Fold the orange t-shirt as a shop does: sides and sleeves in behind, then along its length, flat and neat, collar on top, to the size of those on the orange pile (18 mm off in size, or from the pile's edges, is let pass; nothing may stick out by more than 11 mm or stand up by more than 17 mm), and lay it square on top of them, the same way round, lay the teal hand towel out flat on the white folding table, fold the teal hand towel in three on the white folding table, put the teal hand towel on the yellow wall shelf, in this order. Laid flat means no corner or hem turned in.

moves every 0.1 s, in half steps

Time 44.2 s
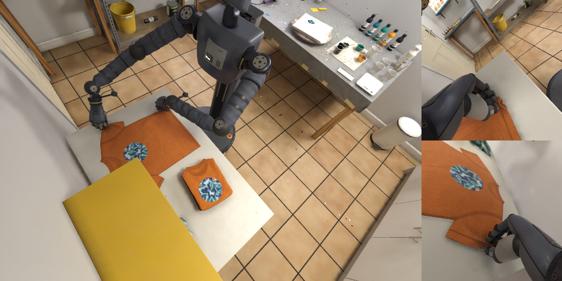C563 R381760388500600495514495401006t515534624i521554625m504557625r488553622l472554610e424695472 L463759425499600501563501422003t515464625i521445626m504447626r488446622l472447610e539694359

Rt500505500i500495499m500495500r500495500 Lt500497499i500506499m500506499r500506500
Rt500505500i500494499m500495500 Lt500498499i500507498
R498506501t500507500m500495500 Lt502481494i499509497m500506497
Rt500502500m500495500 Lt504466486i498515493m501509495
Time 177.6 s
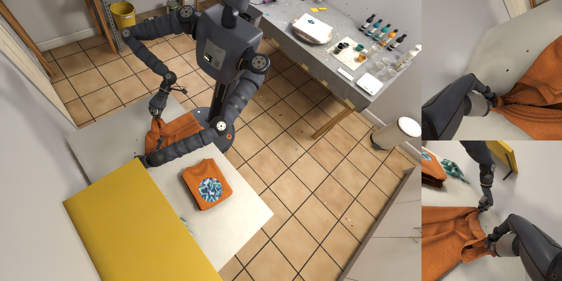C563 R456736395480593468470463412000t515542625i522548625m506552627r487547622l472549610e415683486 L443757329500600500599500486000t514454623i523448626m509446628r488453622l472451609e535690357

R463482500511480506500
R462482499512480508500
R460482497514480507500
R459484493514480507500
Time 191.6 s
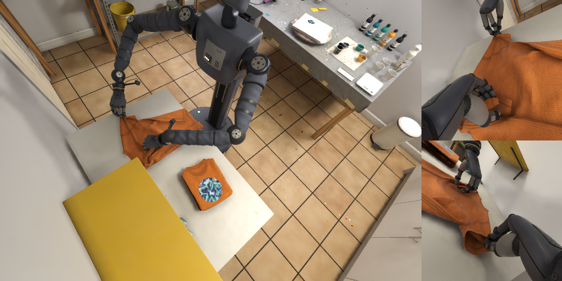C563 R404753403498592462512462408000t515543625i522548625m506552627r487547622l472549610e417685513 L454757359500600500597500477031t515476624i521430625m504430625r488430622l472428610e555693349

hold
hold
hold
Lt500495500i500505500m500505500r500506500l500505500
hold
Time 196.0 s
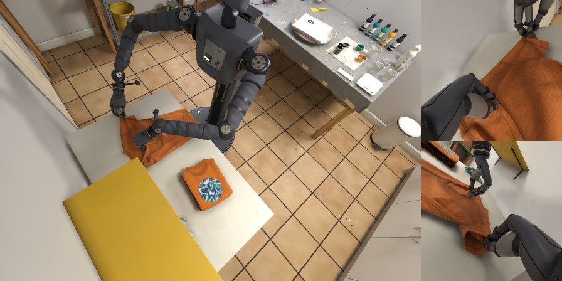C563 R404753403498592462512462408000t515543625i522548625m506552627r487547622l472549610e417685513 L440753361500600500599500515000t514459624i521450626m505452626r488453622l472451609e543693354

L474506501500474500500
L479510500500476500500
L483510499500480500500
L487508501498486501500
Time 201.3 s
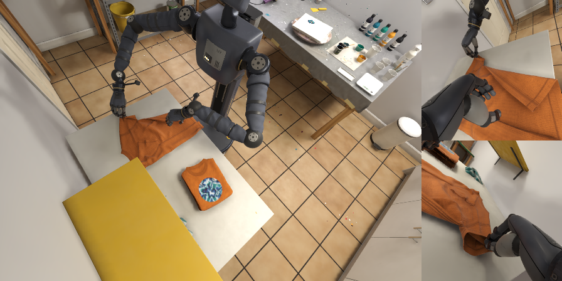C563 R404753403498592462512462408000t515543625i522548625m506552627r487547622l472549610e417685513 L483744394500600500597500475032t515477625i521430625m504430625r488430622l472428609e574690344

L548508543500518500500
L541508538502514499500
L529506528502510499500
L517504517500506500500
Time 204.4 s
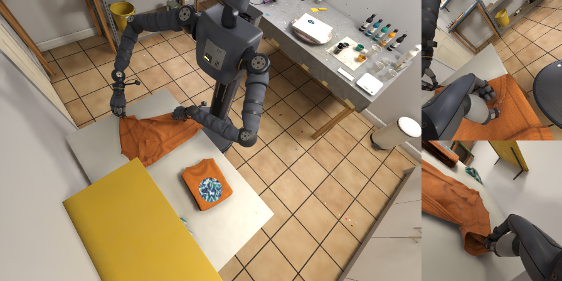C563 R404753403498592462512462408000t515543625i522548625m506552627r487547622l472549610e417685513 L489759409499600500569500428020t515470625i521435626m504436626r488437621l472434609e568692346

Lt500495500i500506500m500506500l501505500
Lt500495500i500507500m500506500r500505500l501505500
Lt500495500i500507500m500506500r500505500l500505500
Lt500494499i500507499m500506499r500505500l500505500
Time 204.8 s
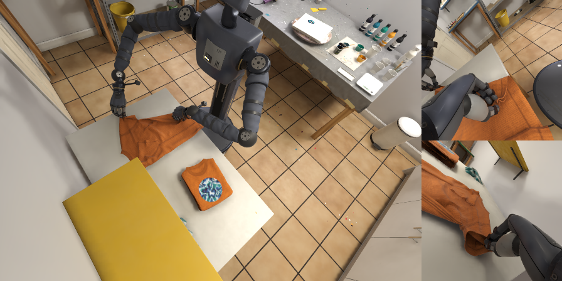C563 R404753403498592462512462408000t515543625i522548625m506552627r487547622l472549610e417685513 L489759409499600500569500428008t515465625i521442626m504443626r487444622l473441609e567692346

Lt500494500i500508499m500507500r500505500l500505500
Lt500495500i500507499m500506500r500505500l500505500
Lt500495500i500507499m500506500r500506500l500505500
Lt500492499i500506498m500506499l500505500
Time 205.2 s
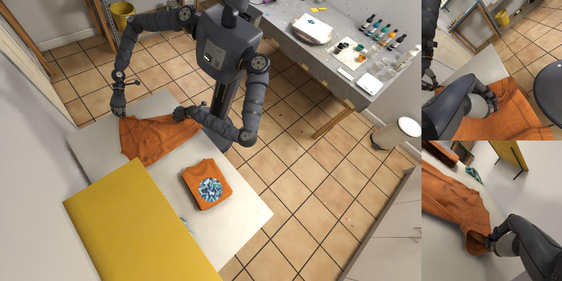C563 R404753403498592462512462408000t515543625i522548625m506552627r487547622l472549610e417685513 L489759409499600500569500428000t515462626i522448626m503448627r487450622l472447609e567692346

Lt501488497i499507498m501504498
Lt503472488i498514494m501508495
Lt505459479i497522490m502512493
L502504499502500499500t506457476i496525488m502514493
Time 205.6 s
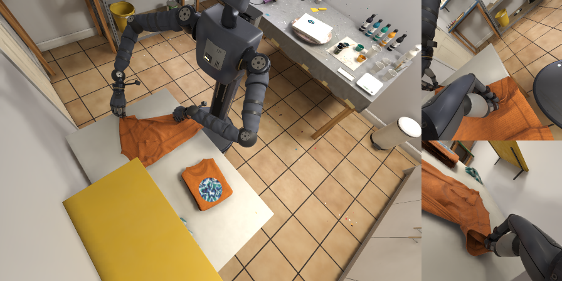C563 R404753403498592462512462408000t515543625i522548625m506552627r487547622l472549610e417685513 L489759409499600500569500428000t515460625i522449626m505449626r487453622l472450609e567692346

L503504500l500501500
Lm499513493
hold
hold
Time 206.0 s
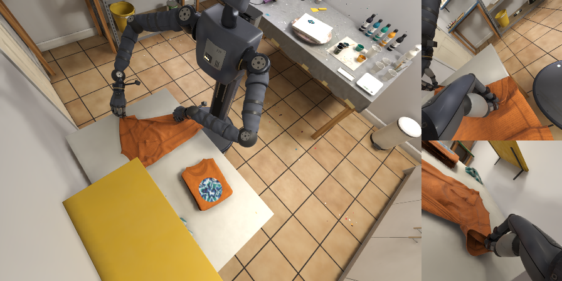C563 R404753403498592462512462408000t515543625i522548625m506552627r487547622l472549610e417685513 L489759409500600500569500428000t515460625i522449626m505451626r487453622l472451609e568691346

hold
hold
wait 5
L504494502500496500500
L507486502500492500500e506492495
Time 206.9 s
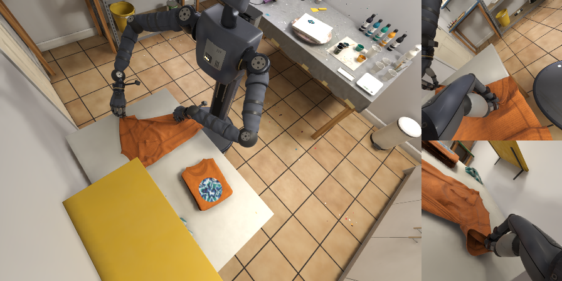C563 R404753403498592462512462408000t515543625i522548625m506552627r487547622l472549610e417685513 L490758409500600500570500429000t515460625i522449626m506451626r487453622l472451609e568691346

L507480502500490500500e506490495
L506478500500492500500e509494498
L503486500500494500500
hold
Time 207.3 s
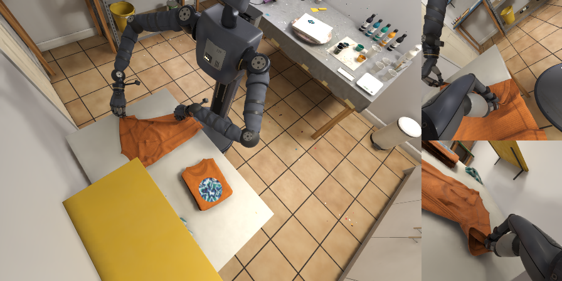C563 R404753403498592462512462408000t515543625i522548625m506552627r487547622l472549610e417685513 L491755410500600500574500433000t515460625i522449626m506451626r487453622l472451609e570690345

hold
hold
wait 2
R505494496502500499500 L501498502
R508488491503498500500 L503498503500498500500
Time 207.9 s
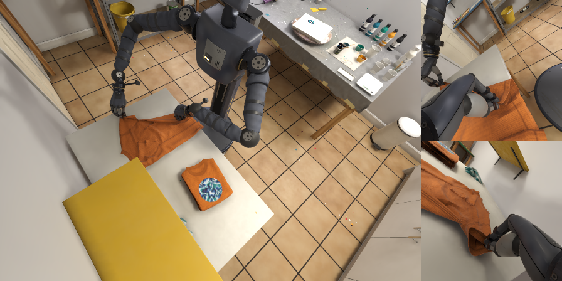C563 R405752403498593462512463408000t515543625i522548625m506552627r487547622l472549610e417684513 L491755410500600500574500433000t515460625i522449626m506451626r487453622l472451609e570690345

R514478483506498500500 L505496503500496500500
R523468475508498501500 L507496505500492500500
R529460469510496499500 L507496505500490500500
R534458465510496499500 L508496503500490500500
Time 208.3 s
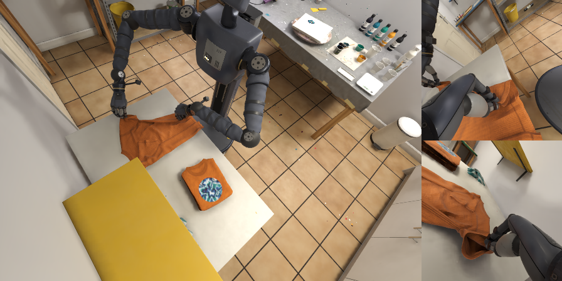C563 R409746398499594467514468406000t515543625i522548625m506552627r487547622l472549610e413675507 L492754410500600500578500437000t515460625i522449626m506451626r487453622l472451609e571691345

R534458463513496499500e481422439 L508496506500490500500
R534458463513496499500 L508496506500490500500
R534458463513496499500 L511498506500490500500
R537458460514496498500 L509498508500490500500
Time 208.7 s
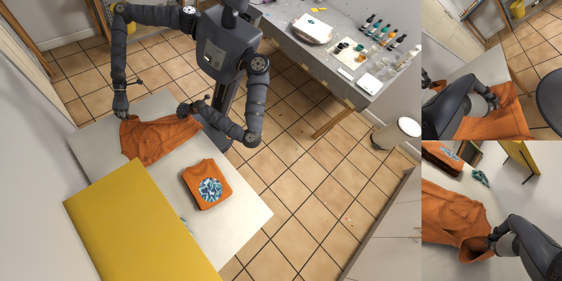C563 R416737390500597476517476404000t515543625i522548625m506552627r487547622l472549610e410659495 L494753412500600500582500443000t515460625i522449626m506451626r487453622l472451609e574694346

R538458459514498498500 L509498508500488500500
R537462457514498498500e508450440 L508498506500488500500
R540470457514496498500e511464440 L508498506500488500500
R540482457513496499500e514472440 L510500505500490500500
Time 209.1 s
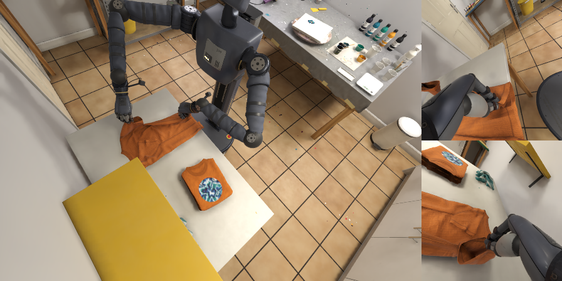C563 R425729381502599487519486403000t515543625i522548625m506553627r487547622l472549610e412649481 L496753413500600500587500450000t515460625i522449626m506450626r487453622l472451609e576696348

R540496457511496501500e517480437 L510500505500490500500
R538504456508496501500e518490439 L508500503500490500500
R540516457508498501500 L507502505500490500500
R538526459508498503500 L507506505500492500500
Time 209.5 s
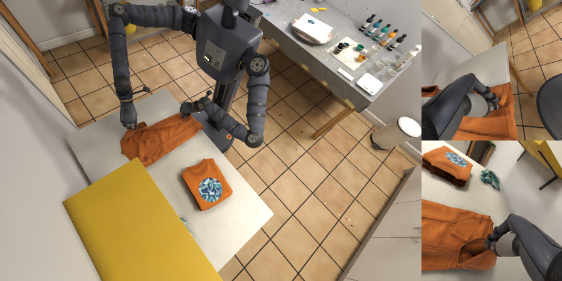C563 R433730372502600494521494403000t515543625i522548625m506553627r487547622l472549610e416646467 L498753414500600500590500457000t515460625i522449626m506450626r487453622l472451609e579699349

R537532463507496502500 L505506503500492500500
R531532468507498502500 L504504502500492500500
R521524479
R512516487501498502500 L501502502
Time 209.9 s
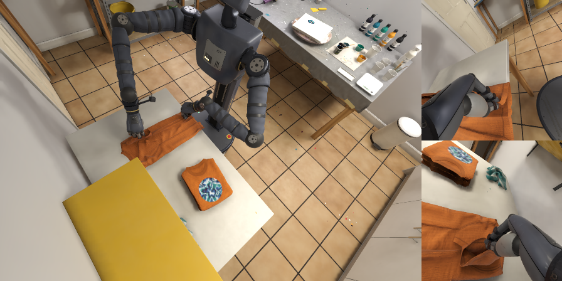C563 R439736365500600499523499403000t515543625i522548625m506553627r487547622l472549610e420649456 L498754414500600500592500461000t515460625i522449626m506450626r487453622l472451609e580701350

R506508495
L500502500499498498500
L500500500
L500500500500500500500
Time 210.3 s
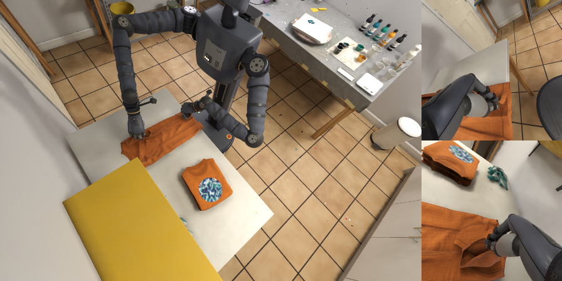C563 R440738364500600500524500403000t515543625i522548625m506553627r487547622l472549610e421650455 L499754414500600500593500462000t515460625i522448626m506450626r487453622l472451609e580701350

hold
hold
hold
L501498502
hold
hold
L500500500
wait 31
R502502496
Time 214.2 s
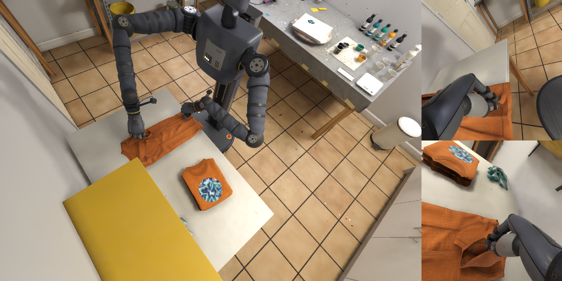C563 R440738364500600500524500403000t515543625i522548625m506553627r487547622l472549610e420650455 L499754414500600500592500462000t515460625i522448626m506450626r487453622l472451609e580701350

R505506493
R511512488 L501502502
R514518483 L500504503
R518524479e516514473 L500506503
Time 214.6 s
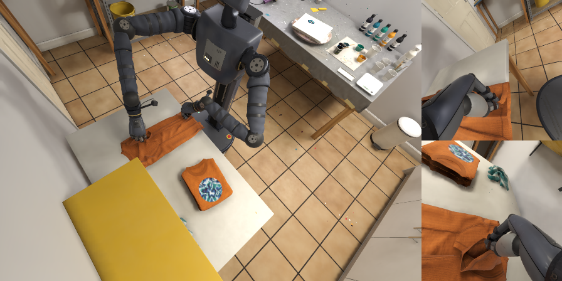C563 R442740362500600500524500403000t515543625i522548625m506553627r487547622l472549610e422652452 L499755415500600500593500462000t515460625i522448626m506450626r487453622l472451609e580702350

R517528477e519512470 L500506503
R518530479 L501506502
R518530479 L501506502
R517532480 L501506502
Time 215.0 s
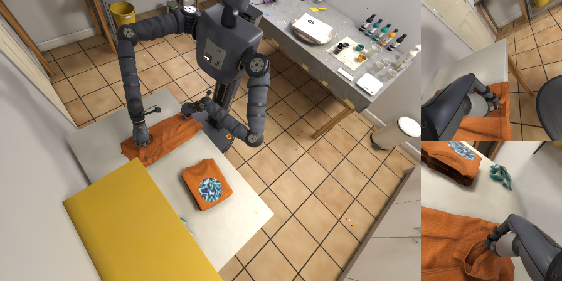C563 R446746357500600500524500403000t515543625i522548625m506553627r487547622l472549610e426656446 L499756415500600500592500462000t515460625i522448626m506450626r487453622l472451609e580702351

R516530478 L500504503
R514530483e511542488 L500506503
R511526485e506546498
R506518489e504536499 L500504500
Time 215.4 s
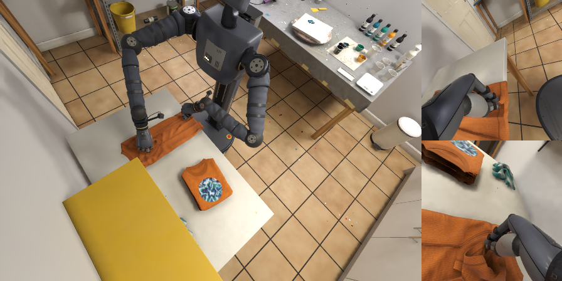C563 R449753353500600500524500403000t515543625i522548625m506553627r487547622l472549610e429665443 L499757415500600500592500462000t515460625i522448626m506450626r487453622l472451609e580703351

R505510493e505520496
hold
hold
hold
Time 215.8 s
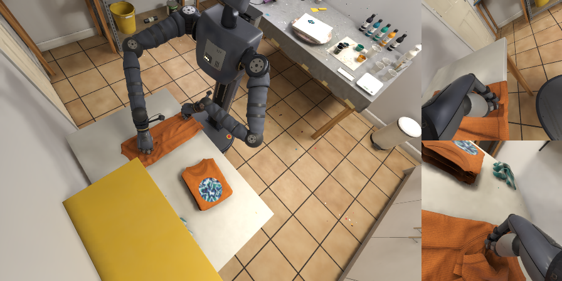C563 R450755352500600500524500403000t515543625i522548625m506553627r487547622l472549610e429667443 L499758415500600500592500462000t515460625i522448626m506450626r487453622l472451609e580703351

hold
hold
R498500501
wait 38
R500504497 L500504500
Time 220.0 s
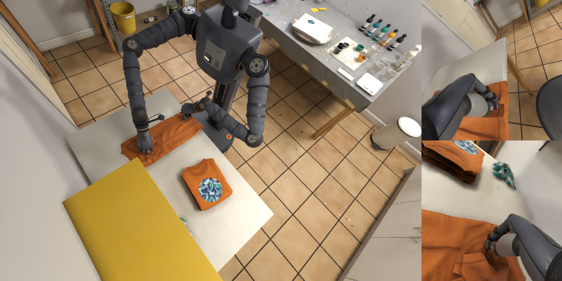C563 R450755352500600500524500403000t515543625i522548625m506553627r487547622l472549610e429667443 L499758415500600500592500462000t515460625i522448626m506450626r487453622l472451609e580703351

R502508496 L500508500
R503508497
hold
hold
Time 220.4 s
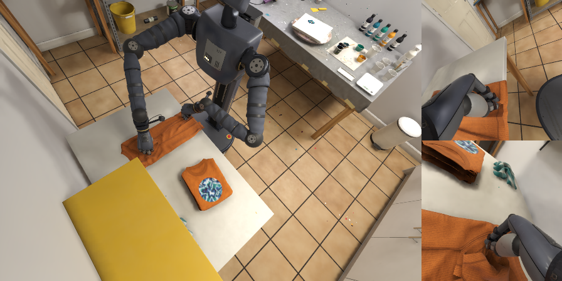C563 R450756352500600500524500403000t515543625i522548625m506553627r487547622l472549610e430669443 L499758415500600500593500462000t515459625i522448626m506450626r487453622l472451609e580703352

L500502500
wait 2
R500500494
R501500492t504531484i497486493m499490494r500503501l499504500 Lt504468484i497518492m499507495r499496500l499495501
R502500493t502507495i500502499m498503498r500508500l498512501 Lt501493495i499499498m499491499r500490500l498488501
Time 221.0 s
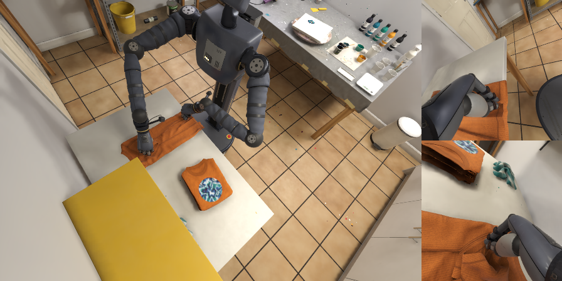C563 R450756350500600500524500403000t514544624i523548625m504553627r487549622l472551610e430669442 L499759415500600500592500462000t515458625i522447626m506449626r487451622l471448610e580703352

R502500493t500485500i499516501m499512500r499518500l500519500 Lt500516499i499483500m498481500r499480500l500477500
R503500492t500480501i498517501m500513499r500513500 Lt500522500i499480499r500479500l501482500
R503500492t501481501i499514500m500512499r501509500 Lt501524501i499481499m499482500r501486500
R503498492t500492500i499507500m500505499r501506500l501505499 Lt500511500i499489499m499486499r501492500l501494499
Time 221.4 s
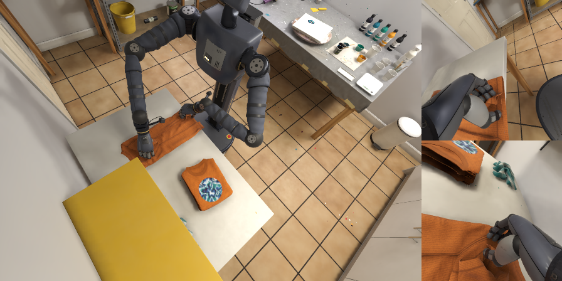C563 R451756349500600500524500403026t515526624i522566625m504568625r487564622l472568610e431670441 L499759415500600500592500462038t515480624i521427625m504428625r487429622l472428610e580703352

R502498493 Lt500502500i500495500m499489499
R502498493 Li500501500
R502498493t500501500 Lt500495500i501500500m500496500r500501500l501500500
R502498493 Lt501487498i500504499m501503500l500501500
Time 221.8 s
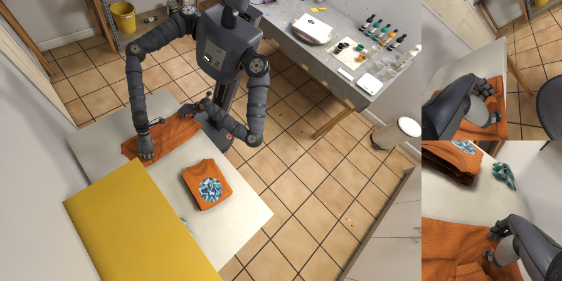C563 R451756347500600500524500403028t515525624i521568626m504568625r488568622l473571609e432671440 L499759415500600500593500462040t515477624i521425625m503420624r488427622l473425609e580703352

R502496493 Lt502478495i500509499m501507500
R502496493 Lt502472491i500514498m501510499
R502496493 Lt499512502i500498501m500504501r500499500l500498500
R502496496 Lt498522505
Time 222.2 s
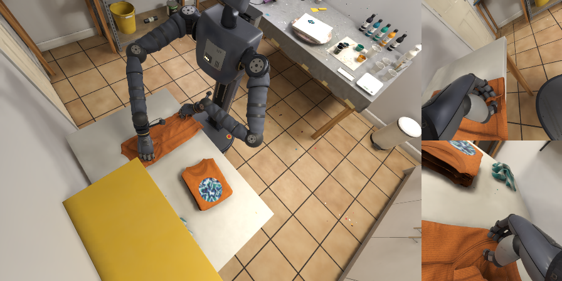C563 R452755346500600500524500403027t515526624i521568626m504568625r488568622l473571609e433671439 L499759415500600500593500462021t516465622i521432625m504428625r488427622l472425609e580703352

Lt498524505i500492501
Lt500509501
Lt500502500i500499500m500499500
hold
R499496498500502500500t500504500i500494500m500495500r500495500l500495500 L500496500t500492500i500506500m500506500r500507500l500507500
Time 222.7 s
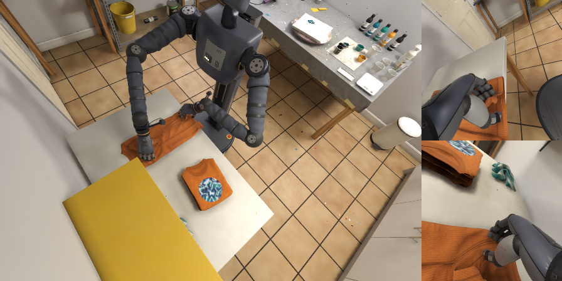C563 R452755346500600500524500403027t515526624i521568626m504568625r488568622l473571609e433671439 L499759415500600500592500462038t515480624i521427625m504427625r488427622l472424609e580703352

R502488496 L500488500500498500500t500488500i500511500m500511500r500513500l500512500
R503474492500504500500t500504500i500494500m500495500r500495500l500495500 L503474497500494500500t500488500i500511500m500512500l500512500
R504458489500508500500t500504500i500496500m500495500r500496500l500496500 L503458492500490500500t500496499i500501500m500501500r500504500l501505500
R499450490502514499500l500496500 L504448486500488500500t502482494i500509497m500504498r500503500l501504500e501478486
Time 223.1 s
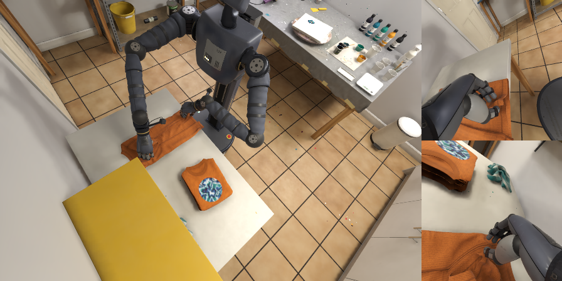C563 R452748344500600500519500402014t515531624i521560626m504561626r488561622l472564609e433667438 L499752414500600500594500467016t515468624i521436625m504437625r488438622l472436609e581702351

R490456495502518499500i500497499m500499499r500496500l500496500 L506452479500486500500t500501500i500501500m500502500r500501500l500501500
R480468501500520500500t501515495i499490497m500495498r500493500l500492500e489476509 L508462472500482500500t500501502i500502501m500503501l500501500
R469474511500520500500t500501500i500499500m500499500r500500499l500500501e480490520 L508468461500482500500t500502501i500499501m500500501r500502500l500502500
R459476523500522500500t501507498i500497499m500498500r500502500l500502500e474484528 L509470452500482500500t502481493i499510497m500505498r500500499l500500499
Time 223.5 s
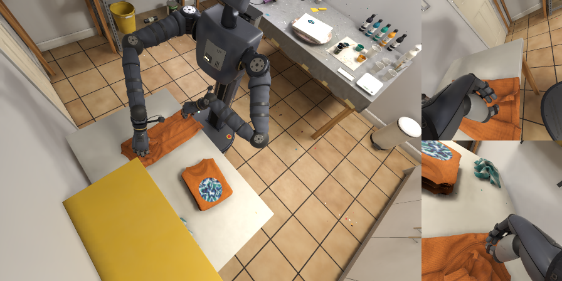C563 R447741345500600500504500400003t515538623i521555625m504558625r488558621l472560609e431661440 L501743407500600500598500479008t516463623i521440625m504440625r488441622l473439609e584697348

R447478533500522500500t499494502i501506501m500502501 L511474443500480500500t500501500i500501500m500501500l500499500
R437482544500522500500 L512478431500480500500r500499500l500499500
R425488554500522500500i500504501 L512482423499482498500m500498501
R419490560500520500500t500498501e462480560 L514486419499482498500
